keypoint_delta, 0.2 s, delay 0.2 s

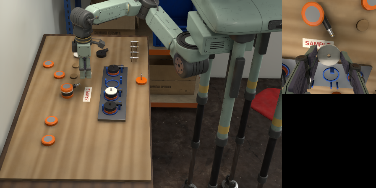R -210 1020 1478, 0 100 0, -11 -1 99, 47. Base. Camera 1932, 1 61 79, 100 -2 0

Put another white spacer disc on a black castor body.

R561500414501500503502501494 B500500500
